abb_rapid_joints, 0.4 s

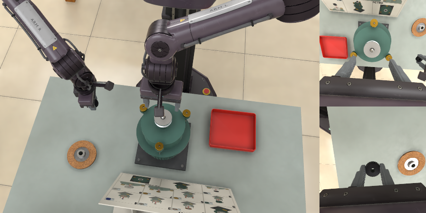R joints 90 57 -126 110 -56 -12 -141, 384 -274 137, 0 0 -100, 99 17 0, 33. L joints 117 11 -115 98 -67 23 -3, 453 3 348, 0 0 -100, 1 -100 0, 79. Torso joints 856. Base. Camera 842 75 1178, -42 -8 -90, -16 99 -2
T_ROB_R: MoveAbsJ [89.6,56.9,-125.7,109.6,-55.7,-11.7,-140.5], vmax, fine, tool0;
T_ROB_R: g_MoveTo 32.6;
T_ROB_L: MoveAbsJ [116.6,10.7,-114.8,98.2,-66.9,23.2,-3.0], vmax, fine, tool0;
T_ROB_L: g_MoveTo 79.0;
Set_torso [855.5];
Set_base [0.0,0.0,0.0];

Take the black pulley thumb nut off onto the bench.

T_ROB_R: MoveAbsJ [77.5,64.3,-124.3,99.9,-45.1,-12.7,-142.4], vmax, fine, tool0;
T_ROB_R: g_MoveTo 20.6;
T_ROB_L: MoveAbsJ [116.6,10.9,-114.8,98.2,-66.8,23.1,-3.2], vmax, fine, tool0;
Set_base [0.0,-0.1,0.0];
